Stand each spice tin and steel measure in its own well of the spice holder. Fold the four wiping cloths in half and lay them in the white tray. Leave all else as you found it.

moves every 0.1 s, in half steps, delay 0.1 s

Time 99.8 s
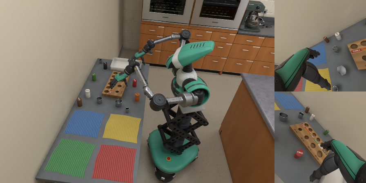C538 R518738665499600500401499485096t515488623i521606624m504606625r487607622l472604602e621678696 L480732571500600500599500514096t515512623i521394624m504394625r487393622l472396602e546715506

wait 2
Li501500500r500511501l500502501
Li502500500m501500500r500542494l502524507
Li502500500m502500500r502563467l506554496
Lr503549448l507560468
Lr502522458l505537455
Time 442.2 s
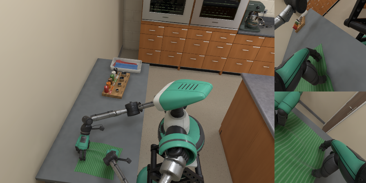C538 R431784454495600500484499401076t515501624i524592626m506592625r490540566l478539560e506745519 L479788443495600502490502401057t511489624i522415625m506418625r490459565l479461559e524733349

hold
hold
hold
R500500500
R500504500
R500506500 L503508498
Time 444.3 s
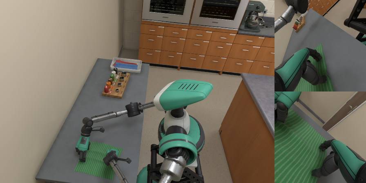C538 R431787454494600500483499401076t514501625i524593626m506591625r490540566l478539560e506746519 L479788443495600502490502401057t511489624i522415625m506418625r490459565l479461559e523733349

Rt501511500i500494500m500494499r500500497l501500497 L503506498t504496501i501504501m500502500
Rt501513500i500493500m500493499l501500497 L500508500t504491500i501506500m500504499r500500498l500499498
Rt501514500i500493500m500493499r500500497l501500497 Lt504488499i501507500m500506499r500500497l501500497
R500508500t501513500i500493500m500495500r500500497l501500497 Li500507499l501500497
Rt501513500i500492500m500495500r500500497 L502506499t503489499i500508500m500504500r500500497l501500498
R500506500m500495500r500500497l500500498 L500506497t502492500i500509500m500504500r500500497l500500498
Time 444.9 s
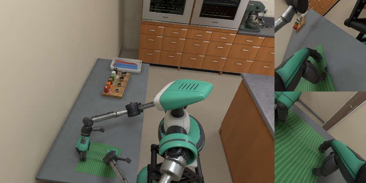C538 R431787454494600500483499401063t514507624i524587625m506582624r490540562l480539555e506746519 L479788443495600502490502401044t514480623i523417625m506424624r490460562l479461556e523734349

Rt501513500i499493500m500496500r500500497l500500498 Lt502494500i500510500m500504500l500500498
Rt501512499i499493500m500496500l500501498 L499508496t501495499i500510499m500504499r500499497l500500498
Ri499493500m500497500r500501498 Lt501495499i500511499m500504500l500499498
Rt501511499i500493500m500496500l500501499 Lr500499498l500499498
Rt501510499i500491499m500495500l500501499 Lt501497500i500510499m500503500r500499498
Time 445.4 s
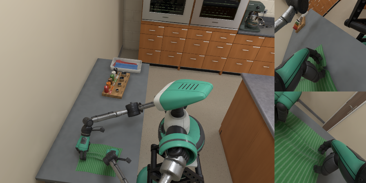C538 R431787454495600500483499401047t515517624i523581626m506576624r491540558l479540552e506746519 L479788443496600503490502401030t515471623i523421625m506431624r490459558l479460553e523734350

Rt501509499i500491499m500495500r499501499 Lt501497500i500511499l500499499
R498508501t501509499i499491499m500495500l500501499 Lt500499500i500510499r499499499l500499499
Rt501509499i499494500m500496500r500501499 Lt500502501i500508500
Rt501509499i499494500m500496500r500501499 Lt500503501m500500501r500500501l500500501
Rt500508499r500502499 Lt500504501i500506500m500499501r500500502l501500502
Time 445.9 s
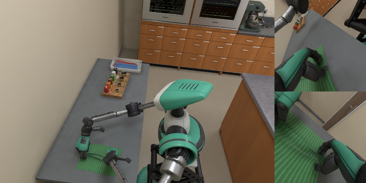C538 R431787455495600500483499401032t515523624i523572625m506568624r490541557l478541551e506746519 L479788443496600503490502401027t515470623i523424625m506433624r490458556l478459551e523734350

Rt500503500i500496500m500498500 L501510494r500501503l501501503
Rt499500500r500501501l500500501 Lr500501503l501501503
Rt500499501r500499502l500499502 L501508494t500503500r500501503l500501503
Rt500498501r500499503l501499503 Lr500501503
Rm500500501r500499504l501499503 Lt500503501r500500503l500500502
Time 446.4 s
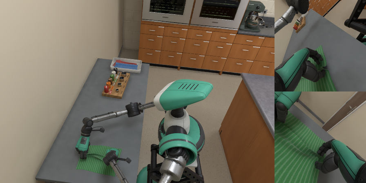C538 R431787454494600499483498401025t516528624i523569625m506566624r490542558l478541552e506746519 L479787443496600503490502401030t515473623i523424626m506432625r490459561l478460556e523734349

Rr500499504l501499503 Lr500500502
Rl500499503 Lr500500502l501500502
Rm500499500r500499502 Lt500503500
Rr500500502l500500502 L499508496497500500500i500505499
Rr500500502
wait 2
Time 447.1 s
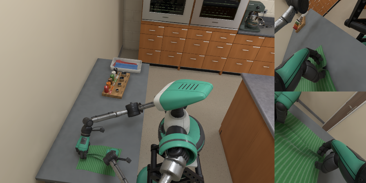C538 R431787454494600500483499401024t516528624i523569625m506565625r490541564l479540558e506746519 L479788443496600503490502400031t515474623i524424626m506432625r490459564l479460558e523734349

R500508503504500499500t499501500i500496500m500498500 Lt501498500i500507499m500501500
R498508501507500500500t500506499i500494499m500496499r500500498l500500498 L499508496499500498500t501493499i500509499m500503499r500500498l500500498
R498508501509500498500t500509498i500492498m500495498r500500497 Lt501491499i499510499m500504499r500500497
R500508503t500508498i499491498m500495498l501501498 L499506496500500500500i499509499l500500498
Rt500505499r500500497l501501498 L500506497t501493499i499508499m500502500r500500497l501499498
Rt500503499l501501498 Lt501496499i500508499m500503500l501499498
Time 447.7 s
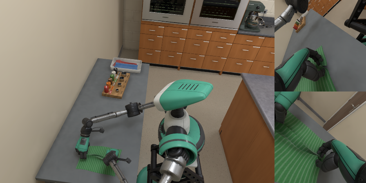C538 R430787453495600503483502401013t516535622i524566625m506560624r490541562l479540556e506744517 L479788443496600503490503400020t515467623i523428625m506436624r490459562l479460556e523734349

Ri500495499m500498500r500500497l500500498 Lt500497499i500508499r500500497l500499498
Rt500502499i500495499l500500498 Li500508499m500503500l500500498
Rr500501497l500500498 Lt500498500i499508499r500499497l500500498
R501508504t500501500m500499500l500501498 L500508497t500498500l500499498
Rt500500501 Lt500497499i499508498m500502499l500499498
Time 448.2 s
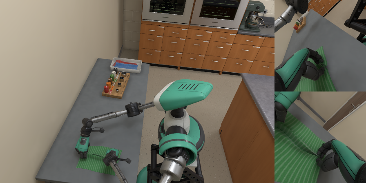C538 R430787454495600503483502401006t516539621i523563624m506558623r490541558l479541553e506744518 L479788443496600503490503401012t516463622i524432625m506439624r490459558l479459553e523734349

Rt500499501i500497500r499501499l500501499 L499506496i500508498r500499499
Rt500498501 Lt500498500
R500508503t499497501m500501501r499501500 Lm500501500r499499499
Rt499496501i500498500r500500502l501499502 Li499505499r499499499
Rt499496501r500499503l501499503 L499506498
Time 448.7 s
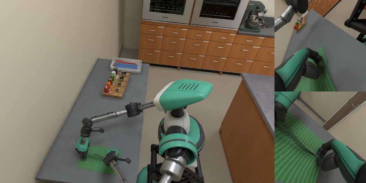C538 R430787454495600503483502401008t516537623i524562625m506558624r490542556l478542551e506744518 L479788443496600503490503400006t516460622i524436625m506441623r490458556l478458551e524734349

Ri500499500m500501501r500499504l501499503 Lt500502501i500504500m500500501
Rt500497501r500499503l500499503 Lt500504501i500503500m500499501r500500501l500500501
Rr500499503l500499503 Lt500505501i500502500r500501502l501501502
Rr500499503 L499508496r500501503l501501503
Rm500501500l501500502 Lt500503501r500501504l501501503
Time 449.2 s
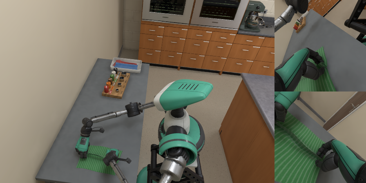C538 R430787454495600503483502401012t515533624i524562625m506558625r490541562l478540556e506744518 L479788443496600503490503401010t516464623i524437625m506441624r490458557l478459552e523734349

Rt500498500r500500502 Lr500501504l501501503
Lt500502501i500502500m500499501r500501503l500501503
Lr500501502
R500508503t500502500i500498500m500499500l500499501 Lt500499500i500503500m501500500r500500502l500500502
R501506504499500498500t500508498i499495499m500497499r500500499l500500499 L499506496t500494498i499505499m500503498r500500501l501500500
R501506504497500500500t501513496i499492498m500494497r500500497l500500498 Lt501488496i499508498m500506497r500499498l501499498
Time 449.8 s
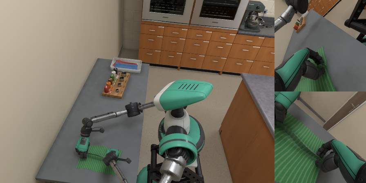C538 R430787454495600503483502401014t516532624i524562625m506559625r490540564l479540558e506744518 L479788443496600503490503401012t516465624i524437625m506440625r490460563l478460557e523734349

Rt501514495i499491497m500494497 L499506498t501487495i499510497m500506497
Rt501509497i499493498r500500497l501501498 Lt501491497m500504499r500500497l500500498
Rr500500497l501501498 Lr500500497l500500498
Rm499496499l501501498 L500504497m499504499
Rt501508498i499495499m499495499r500501497l500500498 Lt501493498m499505499r500499497l500499498
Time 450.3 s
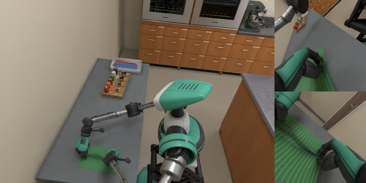C538 R431787454495600502483501401001t516541621i523557624m506556623r490540560l479540555e506745518 L479788443496600503490503400000t516457621i524441624m506444623r490459560l478460554e523734349

Rl500500498 Li499506498m500505498l500499498
Ri499494498m500495498r500501498l500500498 Lr500499498l500499498
Rt501509497i499493498m500494498l500501498 Lt501492497m500505498
Rr500501499 Lr500499499
hold
Rt501510497m500494498r499501499
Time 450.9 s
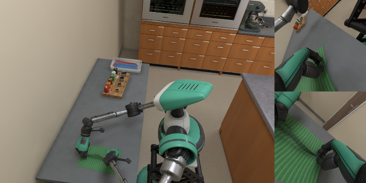C538 R431787454495600502483501401000t516541622i523556625m506555624r490542556l478542551e506745518 L479788443496600503490502400000t516457621i524441624m506444624r490457556l478458551e523734349

Rr499501499
Rt501511496i499493497m500493497
Ri499492497
R500504503 L500502500
R501496502 L500494500
R501486502 L501486502
R501474502500498500500 L500474503499502498500i499505499
R501466502 L500464503
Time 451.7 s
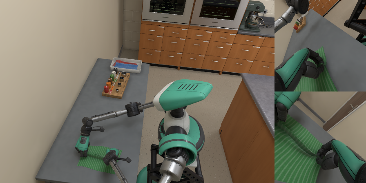C538 R431785454495600502483501401000t516541622i523556625m506553624r490543556l478542551e506745519 L479786443496600502490502400000t516457621i523443624m506444624r490457556l478458551e523733349

R501462502 L501462504500502500500
R503462500499500498500 L501462504i499505498m500506498
R503462500499498498500 L504462505t501491497
R503464500 L504462505498500501500
R503464500500498500500 L504464505i499506498
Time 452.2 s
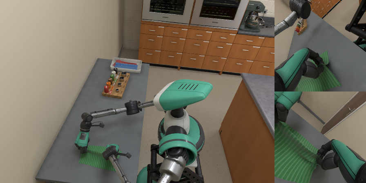C538 R431775454495600501485501401000t516542622i523555625m506553624r490543556l478542551e505742520 L480776444496600502489502401000t516457622i523443624m506445624r490457556l478458551e522731349

R503462500 L504464505497500500500
R504462502500498500500 L504462505
R504464502 L504464505
R503464500500498500500 L504464505m499506497
R504464499 L504462505
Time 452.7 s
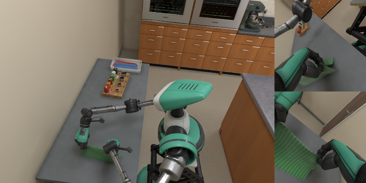C538 R432765455495600501486501401000t516542622i523555625m506553624r490543556l478542551e504738520 L480766445496600501489500401000t516457622i523443624m506445625r490457556l478458551e520729350

R504462499500498500500 L505462504
R503462500 L505464504
R503464500498498501500 L504464505
R506464501 L504462505
R504464502 L504462505e489484506
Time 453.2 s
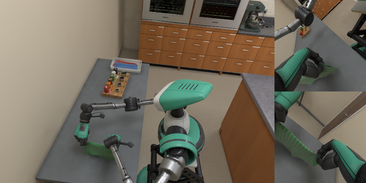C538 R433756455494600501488500401000t516542622i523555625m506553624r490543556l478542551e502734520 L481756446496600501489500401000t516457622i523443624m505445624r490457556l478458551e518727351

R503464500 L504462505e491482504
R504464499 L505464504
R504462499500498500500 L505464504
R506464501 L505464504
R504464502 L504462505
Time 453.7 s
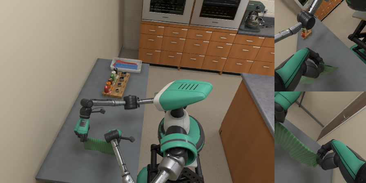C538 R434746455494600500489500401000t516542622i523555625m506553624r490543556l478542551e501730520 L483746447496600501489500401000t516457622i523443624m505445624r490457556l478458551e516723352

R503464500 L504462505
R503466500501500502500 L504464505
R504468499 L504468502
R504474499 L504474502
R503480500 L502480503
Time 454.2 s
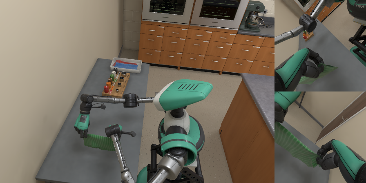C538 R435737455494600501489500401000t516542622i523555625m506553624r490543556l478542551e501725519 L484737448496600501489500401000t516457622i523443624m505445624r490457556l478458551e513721354

R501486502 L501486502
hold
hold
hold
hold
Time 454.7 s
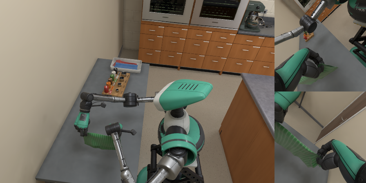C538 R435735455494600501489500401000t516542622i523555625m506553624r490543556l478542551e500724519 L484735448496600501489500401000t516457622i523443624m505445624r490457556l478458551e513720355

hold
hold
hold
hold
hold
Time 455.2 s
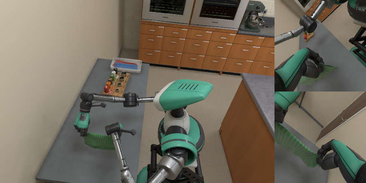C538 R435735455494600501489500401000t516542622i523555625m506553624r490543556l478542551e500724519 L484735448496600501489500401000t516457622i523443624m505445624r490457556l478458551e513720355

hold
hold
hold
hold
B500497500
B500492500
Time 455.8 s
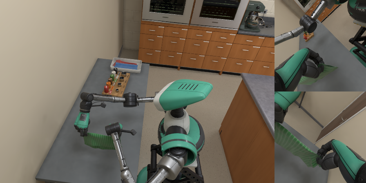C538 R435735455494600501489500401000t516542622i523555625m506553624r490543556l478542551e500724519 L484735448496600501489500401000t516457622i523443624m505445624r490457556l478458551e513720355

B500486500
B500481500
R501498504 B500475500
B500470500
B500466500
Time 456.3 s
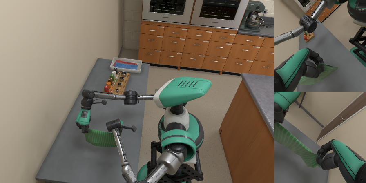C538 R436735463494600501489500401000t516542622i523555625m506553624r490543556l478542551e501724527 L485735456496600501489500401000t516457622i523443624m505445624r490457556l478458551e513720363

B500462499
B500458499
B500453500
B500449500
B500445500
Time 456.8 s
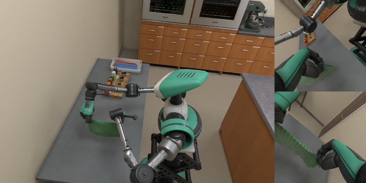C538 R438735484494600501489500401000t516542622i523555625m506553624r490543556l478542551e503723548 L487735477496600501489500401000t516457622i523443624m505445624r490457556l478458551e515720384

B500442499
B500439499
B500436499
B500434500
B500432500
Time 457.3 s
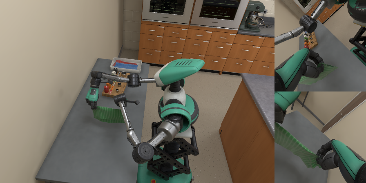C538 R441735516494600501488500401000t516542622i523555625m506553624r490543556l478542551e507723580 L490735509496600501489500401000t516457622i523443624m505445624r490457556l478458551e518720416

B500430499
B500429499
B500428500
B501428500
B500427499
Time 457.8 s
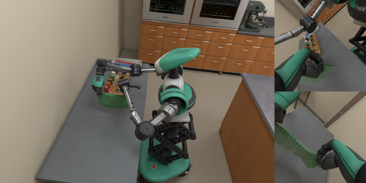C538 R445735553494600501488500401000t516542622i523555625m506553624r490543556l478542551e511723617 L494735547496600501488500401000t516457622i523443624m505445624r490457556l478458551e522720453

B500428499
B500428499
B500429500
B500431500
B500433499
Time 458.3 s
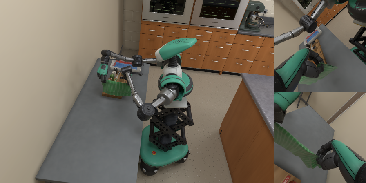C538 R449735592494600501488500401000t516542622i523555625m506553624r490543556l478542551e515723656 L498735585496600501488500401000t516457622i523443624m505445624r490457556l478458551e526720492

B500435499
B500437500
B500440500
B500444499
B500447499
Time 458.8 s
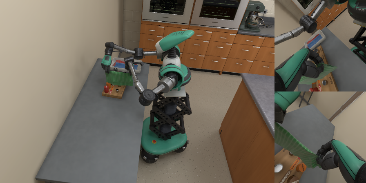C538 R453735627494600501488500401000t516542622i523555625m506553624r490543556l478542551e519724690 L502735620496600500488500401000t516457622i523443624m505445624r490457556l478458551e530720526

B500451500
B500455500
B500459499
B500463499
B500469500
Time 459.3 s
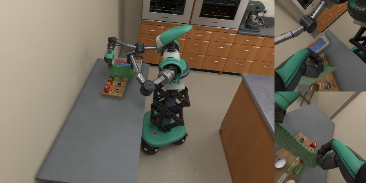C538 R456735653494600501487500401000t516542622i523555625m506553624r490543556l478542551e522724716 L504735646496600500488500401000t516457622i523443624m505445624r490457556l478458551e532720552

B500474500
L499500496500500500500 B500478500
B500483500
L502498499 B500489500
B500494500
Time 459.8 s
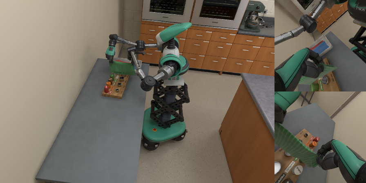C538 R457735666494600501487500401000t516542622i523555625m506553624r490543556l478542551e523724729 L506735659496600500488500401000t516457622i523443624m505445624r490457556l478458551e533720565

hold
hold
hold
hold
hold
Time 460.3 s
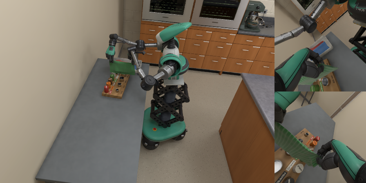C538 R457735667494600501488500401000t516542622i523555625m506553624r490543556l478542551e523724731 L506735660496600500488500401000t516457622i523443624m505445624r490457556l478458551e534720567

hold
hold
hold
hold
hold
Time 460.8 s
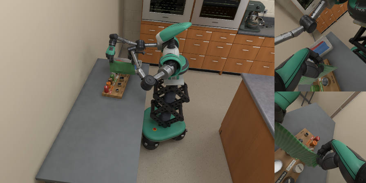C538 R457735667494600501487500401000t516542622i523555625m506553624r490543556l478542551e523723731 L506735660496600500488500401000t516457622i523443624m505445624r490457556l478458551e534720567

hold
hold
hold
hold
hold
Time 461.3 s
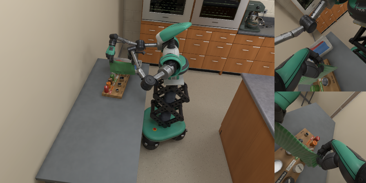C538 R457735667494600501488500401000t516542622i523555625m506553624r490543556l478542551e523723731 L506735660496600500488500401000t516457622i523443624m505445624r490457556l478458551e534720567

R502500509 L502500509
R503500518498500501500 L504500519498500501500
R504500529497500500500 L506498531497500500500
R504500539497500500500 L504498539496500501500
R507498542496500501500 L504500542
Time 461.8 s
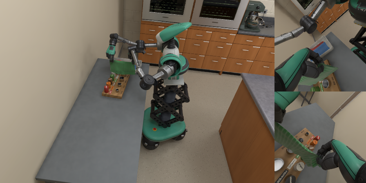C538 R458735671493600500487499401000t516542622i523555625m506553624r490543556l478542551e524725734 L507735664496600499488499401000t516457622i523443624m505445624r490457556l478458551e531720569

R507498542496500501500e506512541 L507500542496500501500
R506500541497500500500e508504544 L508500541
R506500541497498500500e507502540 L506500541498498501500
R506500541496498501500 L506500541498498501500
R507500540 L506500541496500501500
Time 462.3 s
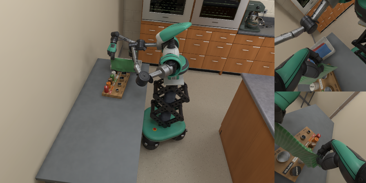C538 R459735682493600497488496401000t516542622i523555625m506553624r490543556l478542551e525728744 L508735675496600496488496401000t516457622i523443624m505445624r490457556l478458551e523719578

R506500541497500500500 L507500542
R506500541494500499500 L507500542497500502500
R506500541 L508500541
R507500540497500500500 L506500541497500500500e484484535
R506498538 L506500541497500500500e483486538
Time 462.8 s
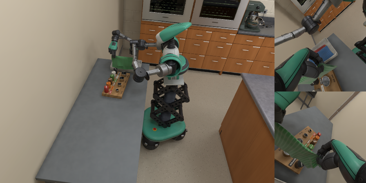C538 R461735693492599493488492401000t516542622i523555625m506553624r490543556l478542551e528732752 L510735686494600493488492401000t516457622i523443624m505445624r490457556l478458551e517717589

R506502538497500500500 L506502538497500502500e485490536
R504512532496498501500 L506510531497500502500
R504518525 L504518525497500500500
R504528515497500500500 L503528518497498500500
R502536509 L501536512
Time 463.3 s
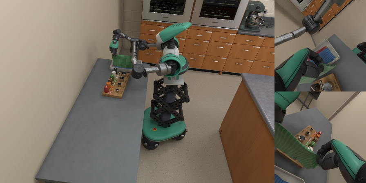C538 R462737701492599490489489401000t516542622i523555625m506553624r490543556l478542551e531735757 L511737695494599489488489401000t516457622i523443624m505445624r490457556l478458551e514715598

R502540506497500500500 L503540508498500501500
R500540507496500501500 L502540506
R502540509 L500540507496500501500
R503540508497500500500 L502540509
R502538509497500500500 L501538512496500501500
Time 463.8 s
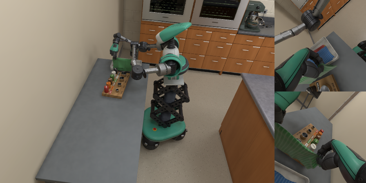C538 R462748704492599487489486402000t516542622i523555625m506553624r490543556l478542551e535742760 L511748697494599487489486402000t516457622i523443624m505445624r490457556l478458551e513719599

R502534513496500501500 L502534513
R504526522 L503526520497500500500
R506520531496500501500 L504520529496500501500
R505514536496500501500 L505514536
R503512540496500501500 L504512539497500502500e493492540
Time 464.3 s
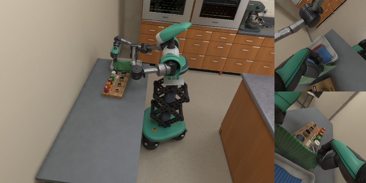C538 R463756708491598484489483402000t516542622i523555625m506553624r490543556l478542551e539747763 L512756702494598483489483402000t516457622i523443624m505445624r490457556l478458551e512722605

R504512539 L504510539496500501500e494490542
R504512539497500500500 L505510536496500501500
R506514538496500501500 L505514536
R504516539496500501500 L503516538498500501500
R504516539497500500500 L504516539496500501500
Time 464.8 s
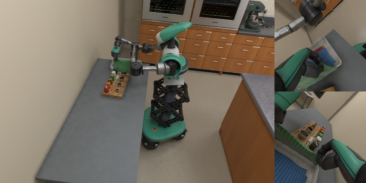C538 R464760719491598480489479403000t516542622i523555625m506553624r490543556l478542551e543749768 L513759712493598480489479403000t516457622i523443624m505445624r490457556l478458551e511721616

R505516536497500500500 L505516536
R504514532497500500500 L504514532498500501500
R503512528497500500500 L505514526498500501500
R503510520 L504510519
R502506513 L502506513
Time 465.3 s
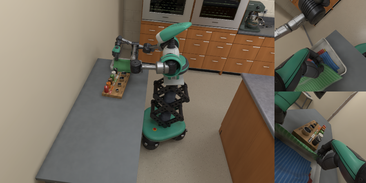C538 R465764728491597477489476404000t516542622i523555625m506553624r490543556l478542551e547750771 L514764721493597477489476404000t516457622i523444624m505445624r490457556l478458551e511721626

R500502507 L500502507500500500500
hold
hold
R502498499
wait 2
R500500500498500501500
